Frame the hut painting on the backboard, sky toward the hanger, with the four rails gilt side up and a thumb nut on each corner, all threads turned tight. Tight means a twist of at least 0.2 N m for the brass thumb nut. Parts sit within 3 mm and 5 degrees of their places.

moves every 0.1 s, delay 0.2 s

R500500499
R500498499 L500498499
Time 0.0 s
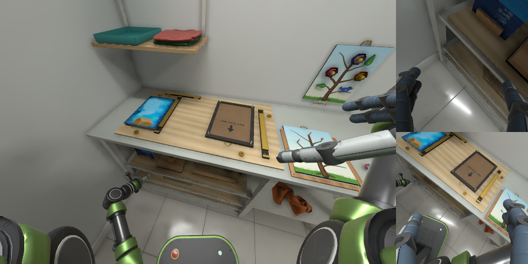C546 R550537286490578561587477544126t500425646i512574647m488574647e619541309 L406707344479579558587489547126t500575645i512426647m488426647e452661232 E499545

R500494499e499495501 L500495499e500495500
R499488498e499489501 L500489499e500489500
R499482498e499482501 L499482499e500482500
R499476498e499477501 L499476500e500477500
R500470499e499472501 L499469500e500474500
R500467499e498470501 L500467500e500472500
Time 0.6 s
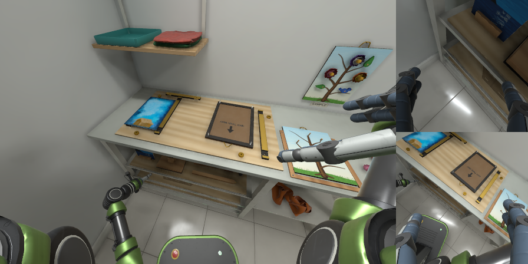C546 R550537286490578561587477544126t500425646i512574647m488574647e619540308 L406707344479579558587489547126t500575645i512426647m488426647e452660232 E499545

R500467499e498469501 L500466499e500471500
R499468499e499470501 L500468499e500471500
R499469499e499471501 L500470499e500471500
R499470498e499471501 L500470499e500471500
R499471498e499472501 L500472500e500471500
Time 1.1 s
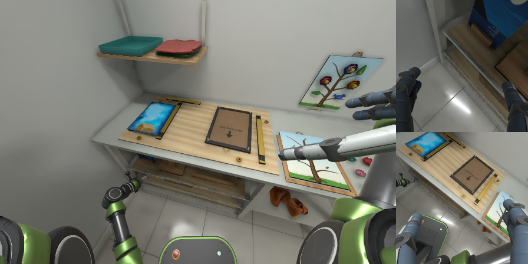C546 R550536286490578561587477544126t500425646i512574647m488574647e618539308 L406705344479579558587489547126t500575645i512426647m488426647e452660232 E499545

R499471498e499471501 L500471500e500471500
R500472499e500472501 L499472500e500471501
R500471499e499472501 L499471499e500471500
R500472499e499473501 L499472499e500471500
R500471499e499472501 L500471499e500471500
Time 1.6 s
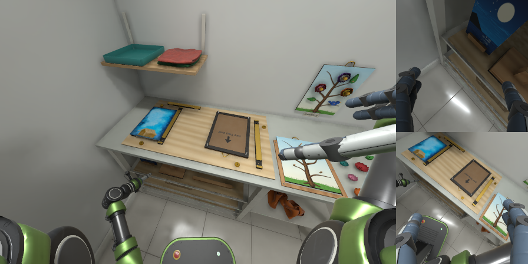C546 R550536286490578561587477544126t500425646i512574647m488574647e618539308 L406705344479579558587489547126t500575645i512426647m488426647e452660232 E499545

R499470498e499471501 L500470499e500471500
R499470498e499471501 L500470499e500471500
R499470498e499471501 L500470499e500471500
R500471499e499472501 L500471500e500471500
R500471499e499472501 L500471500e500471501
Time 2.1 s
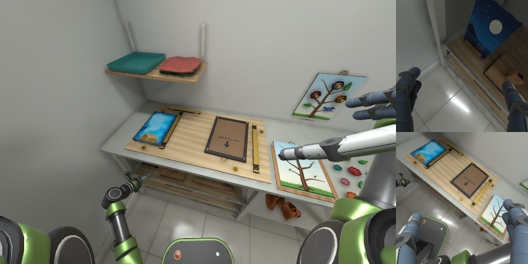C546 R550536286490578561587477544126t500425646i512574647m488574647e618540308 L406705344479579558587489547126t500575645i512426647m488426647e452661232 E499545

R500471499e499472501 L500471500e500471501
R499471499e499472501 L499471499e500471500
R499471498e499472501 L499471499e500471500
R499473498e499473502 L499473499e500471500
R499478498e500477502 L500478499e500471500
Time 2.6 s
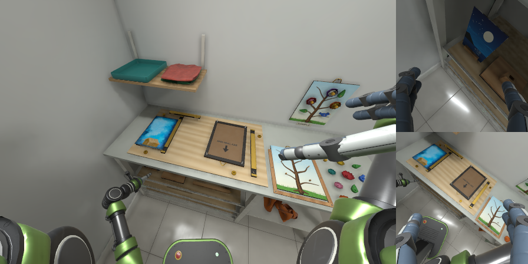C546 R550536286490578561587477544126t500425646i512574647m488574647e618539308 L406705344479579558587489547126t500575645i512426647m488426647e452660232 E499545

R500484499 L500484499e500478500
R500491499
hold
hold
R499498498
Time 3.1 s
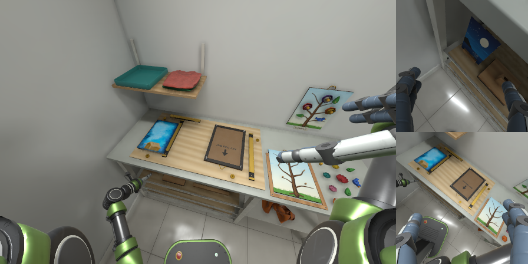C546 R550538286490578561587477544126t500425646i512574647m488574647e619542309 L406707344479579558587489547126t500575645i512426647m488426647e452661232 E499545

hold
hold
hold
E500502
E501514
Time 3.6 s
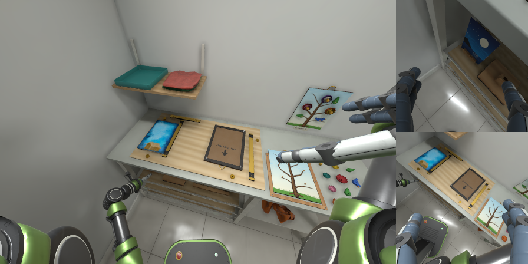C546 R550538286490578561587477544126t500425646i512574647m488574647e619541308 L406707344479579558587489547126t500575645i512426647m488426647e452661232 E499545

E503532
E504543
E504536
hold
hold
hold
